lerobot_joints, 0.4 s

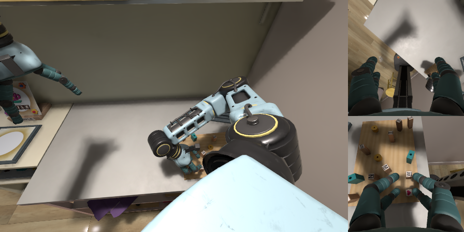R joints 54 62 -95 130 70 -108 -61, 199 -291 885, -43 -44 -79, -71 70 0, 26, tips 19 -21 131, 19 21 131, -19 21 131, -19 -21 131. L joints 122 -5 -106 48 -54 98 -39, 513 -31 1225, 0 0 -100, 0 -100 0, 112, tips 19 66 131, 19 -66 131, -19 -66 131, -19 66 131. Torso joints 763. Base. Camera 106 -59 1460, 44 -48 -76, -74 -68 0
{"right_j1.pos": 53.8, "right_j2.pos": 62.0, "right_j3.pos": -94.8, "right_j4.pos": 130.4, "right_j5.pos": 70.2, "right_j6.pos": -107.9, "right_j7.pos": -60.5, "right_grip.pos": 23, "right_thumb_x.pos": 18.6, "right_thumb_y.pos": -21.1, "right_thumb_z.pos": 131.3, "right_index_x.pos": 18.6, "right_index_y.pos": 21.2, "right_index_z.pos": 131.1, "right_middle_x.pos": -18.6, "right_middle_y.pos": 21.0, "right_middle_z.pos": 131.1, "right_ring_x.pos": -18.6, "right_ring_y.pos": -20.9, "right_ring_z.pos": 131.1, "left_j1.pos": 121.8, "left_j2.pos": -4.6, "left_j3.pos": -106.2, "left_j4.pos": 48.3, "left_j5.pos": -54.4, "left_j6.pos": 98.3, "left_j7.pos": -39.2, "left_grip.pos": 100, "left_thumb_x.pos": 18.6, "left_thumb_y.pos": 66.1, "left_thumb_z.pos": 131.0, "left_index_x.pos": 18.6, "left_index_y.pos": -66.1, "left_index_z.pos": 131.0, "left_middle_x.pos": -18.6, "left_middle_y.pos": -66.1, "left_middle_z.pos": 131.0, "left_ring_x.pos": -18.6, "left_ring_y.pos": 66.1, "left_ring_z.pos": 131.0, "t1.pos": 762.8, "forward.pos": 0.0, "left.pos": 0.0, "turn_left.pos": 0.0}

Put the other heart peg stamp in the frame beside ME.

{"right_j1.pos": 53.2, "right_j2.pos": 58.6, "right_j3.pos": -96.7, "right_j4.pos": 130.6, "right_j5.pos": 67.1, "right_j6.pos": -109.4, "right_j7.pos": -61.7, "right_grip.pos": 23, "right_thumb_x.pos": 18.6, "right_thumb_y.pos": -20.7, "right_thumb_z.pos": 131.2, "right_index_x.pos": 18.6, "right_index_y.pos": 20.8, "right_index_z.pos": 131.0, "right_middle_x.pos": -18.6, "right_middle_y.pos": 20.6, "right_middle_z.pos": 130.5, "right_ring_x.pos": -18.6, "right_ring_y.pos": -20.7, "right_ring_z.pos": 130.8, "left_j1.pos": 121.8, "left_j2.pos": -4.6, "left_j3.pos": -106.2, "left_j4.pos": 48.2, "left_j5.pos": -54.4, "left_j6.pos": 98.2, "left_j7.pos": -39.2, "left_grip.pos": 100, "left_thumb_x.pos": 18.6, "left_thumb_y.pos": 66.1, "left_thumb_z.pos": 131.0, "left_index_x.pos": 18.6, "left_index_y.pos": -66.1, "left_index_z.pos": 131.0, "left_middle_x.pos": -18.6, "left_middle_y.pos": -66.1, "left_middle_z.pos": 131.0, "left_ring_x.pos": -18.6, "left_ring_y.pos": 66.1, "left_ring_z.pos": 131.0, "t1.pos": 762.8, "forward.pos": 0.1, "left.pos": 0.0, "turn_left.pos": 0.0}
